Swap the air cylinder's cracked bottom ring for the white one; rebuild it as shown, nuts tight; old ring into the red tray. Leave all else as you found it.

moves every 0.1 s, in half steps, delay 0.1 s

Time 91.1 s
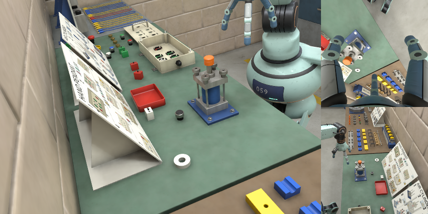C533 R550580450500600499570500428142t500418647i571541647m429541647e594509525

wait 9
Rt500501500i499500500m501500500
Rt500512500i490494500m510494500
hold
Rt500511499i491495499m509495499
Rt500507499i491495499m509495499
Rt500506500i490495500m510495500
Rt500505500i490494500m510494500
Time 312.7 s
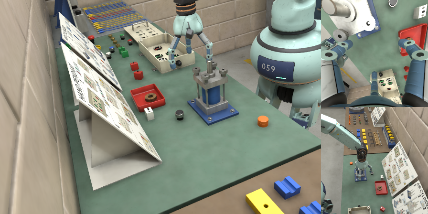C533 R508602464499600500414500551117t500438647i559534647m440534647e568482491

R523502487t500490499
R516500479t500489498
R509500475t500490498
R501500475
R496500479t500499500
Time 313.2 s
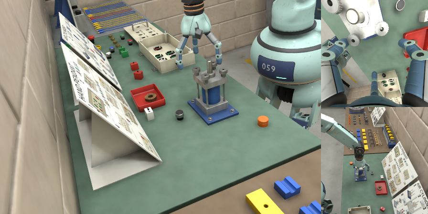C533 R513602460500600500414500550123t500428646i559534647m440534647e570481490

R491500481t500504501
R486500485t500505501
R480500491
R477500497
R477500505t500503501
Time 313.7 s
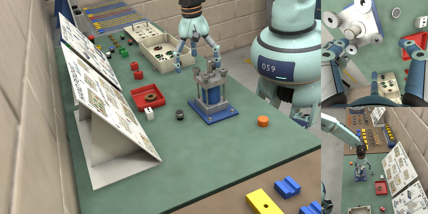C533 R510603456500600500414500551123t500428646i559534647m440534647e568483488

R478500512t500505501
R481500518t500507501
R487500524t500509501
R496500528t500509501
R508502529t500506501
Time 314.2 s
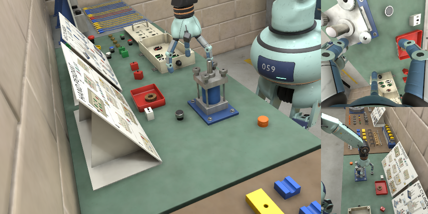C533 R505602458500600500415500552122t500430646i559534647m440534647e565484488

R516502526
R516500517t500498500
R520500509t500496500
R523500503t500494500
R524500496t500492499
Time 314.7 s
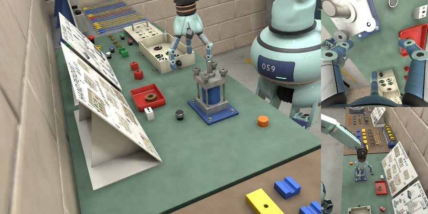C533 R508603463500600500414500551116t500439648i559534647m440534647e568482491

R523502489t500489499
R519500482t500488498
R513500476t500487498
R504500472t500490498
R498500474t500496499
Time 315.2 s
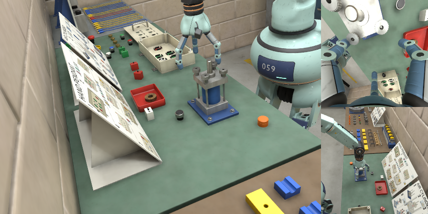C533 R513603461500600500413500550123t500429647i559534647m440534647e570481490

R493500481t500503500
R486500485t500505501
R482500490t500505501
R479500495
R477500502
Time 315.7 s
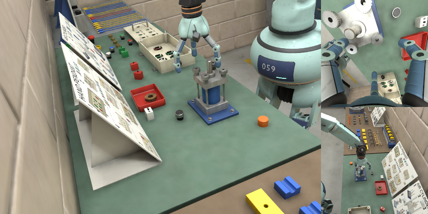C533 R511603456500600500414500551123t500428646i559534647m440534647e568483488

R479502509t500504501
R481500515t500506501
R485500522t500509501
R492500527t500510502
R503502530t500508501
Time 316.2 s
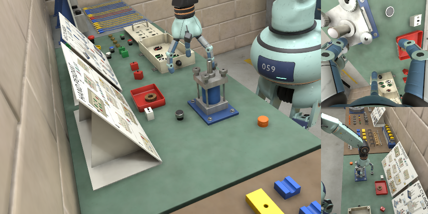C533 R505603457500600499415500552123t500428646i559534647m440534647e565484488

R513502529
R518500522
R519500512t500498500
R521502505t500496500
R523500498t500493499
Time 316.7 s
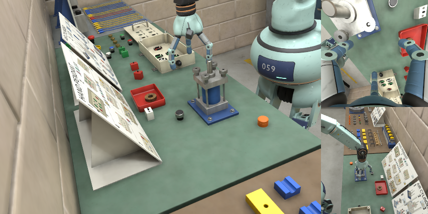C533 R508603463500600500414500551116t500439647i559534647m440534647e567483491

R523500492t500491499
R520500484t500489498
R515500478t500487498
R508498473t500488498
R499498473t500493499
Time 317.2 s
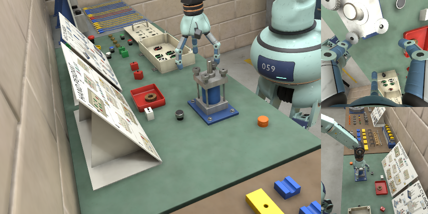C533 R513603462500600500413500550121t500432647i559534647m440534647e570481490

R494500479t500500501
R488502484t500504501
R483502488t500505501
R480500494
R477498499t500503500
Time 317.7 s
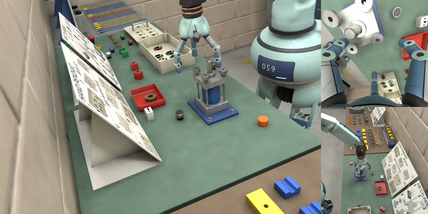C533 R511603456500600500414500551123t500428646i559534647m440534647e568483488

R477500508t500504500
R481502515t500505501
R485500519t500508501
R491500525t500510502
R501500530t500510502
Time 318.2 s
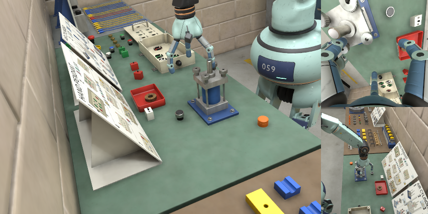C533 R506603457500600500415500552125t500426646i559534647m440534647e565484488

R510502529
R516502523
R519500515t500498500
R521500508t500496499
R521500502t500493499
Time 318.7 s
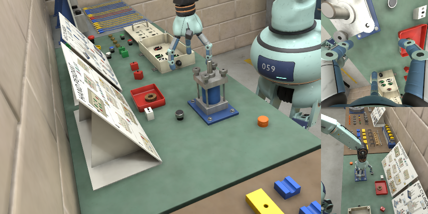C533 R507603463500600500414500551116t500439648i559534647m440534647e567483491

R523500495t500491499
R523500487t500488498
R518500481t500487498
R509500483t500487498
Rt500492498
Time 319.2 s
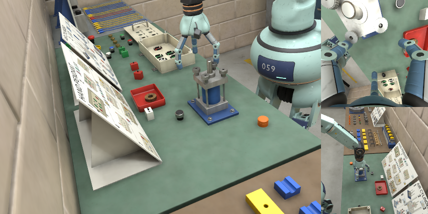C533 R513603462500600500413500550120t500433647i559534647m440534647e570481491

Rt500499500
Rt500504501
R503500500t500505501
R512498489
R519498479
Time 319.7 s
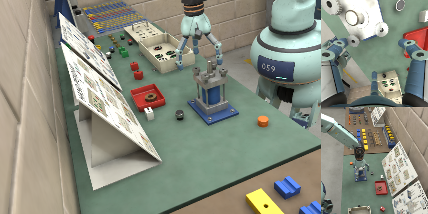C533 R513603461500600500414500551123t500429646i559534647m440534647e570481490

R522498474t500501500
R519500471
R514500468
R508500465
R504500463
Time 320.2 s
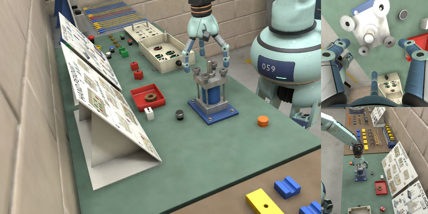C533 R518603455500600500414500551121t500431646i559534647m440534647e572481488

R500500465
R499500470
R499500476
R495498477
R488500478
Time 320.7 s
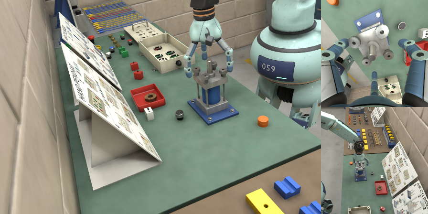C533 R519602445500600500414500551122t500430646i559534647m440534647e571483484

R483500485t500502501
R479500492
R477500499t500503501
R477500505
R480500514t500506501
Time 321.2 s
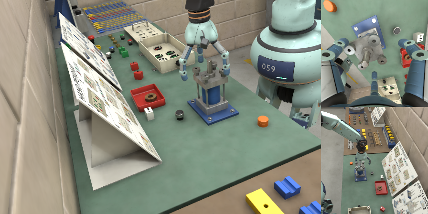C533 R514602442500600500414500551123t500428646i559534647m440534647e568485482

R482502519
R489502524t500508501
R498500530t500508501
R508500529
R515502524t500500501
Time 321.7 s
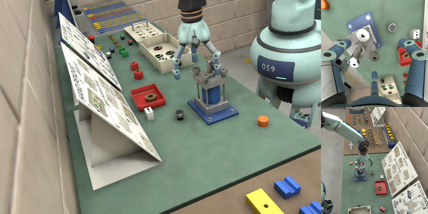C533 R510602445500600499415500552119t500435647i559534647m440534647e567485484

R518500516t500497500
R520500509t500495500
R523500503t500493499
R524500496t500491498
R523500489t500489498
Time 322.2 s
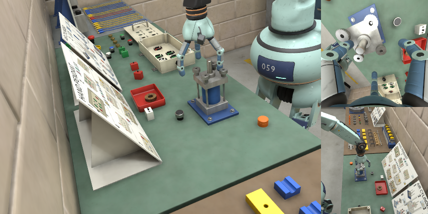C533 R514602450500600500414500551116t500439648i559534647m440534647e570483486

R519500482t500489498
R512500475t500490498
R505500473t500493498
R498500477
R491500481t500503501
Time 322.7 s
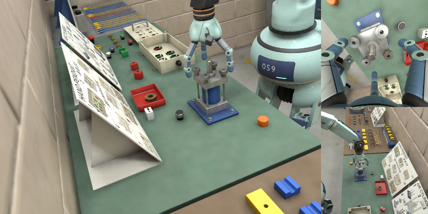C533 R518602445500600500414500551124t500426646i559534647m440534647e571483484

R486500485t500505501
R482500490
R479500495t500503501
R477500502t500504501
R479500509t500505501
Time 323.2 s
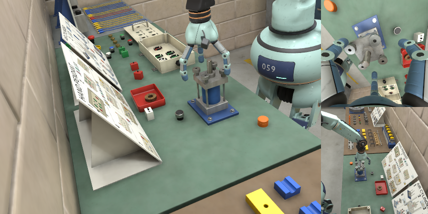C533 R515602442500600500414500551124t500428646i559534647m440534647e569485482

R483502516t500507501
R487502524t500508502
R494500528t500509502
R503500530t500506501
R515502527
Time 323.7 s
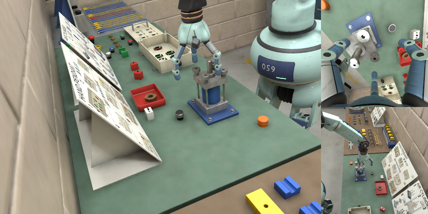C533 R510602445500600499415500553120t500433647i559534647m440534647e567485483

R518500519t500499500
R518500510t500496499
R521500505t500494499
R524500499t500492499
R523500492t500489499
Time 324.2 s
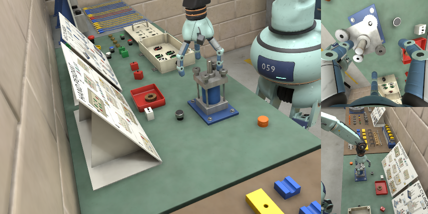C533 R514603450500600500414500551116t500439648i559534647m440534647e569483486

R520500484t500488498
R513500476t500489498
R506500475t500491498
R499500476
R494500479t500502500
